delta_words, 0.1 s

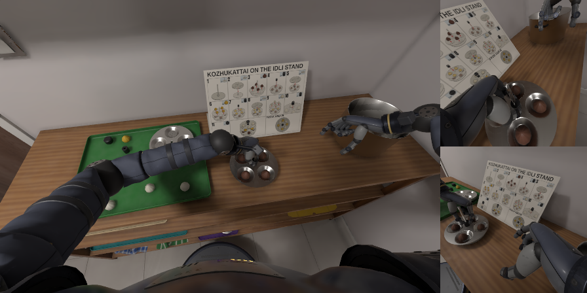R 393 490 365, -45 87 -22, -44 0 90, 52, tips 15 1 124, 15 92 125, 6 44 74, -10 40 66, -22 39 60. L 131 574 339, 34 92 -19, -50 0 -87, 8, tips 15 -30 124, 15 -62 125, 7 -45 63, -10 -42 56, -22 -42 51. Base. Head -3 55. Camera 642, 0 82 57, 100 0 0

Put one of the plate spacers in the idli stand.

R right 0 open 1t500500500i500500500m500500500r499500499l500500500 L down 9 tipaway 0 close 8t501489497i502511497m500500500r500500500l501500500 B500500500
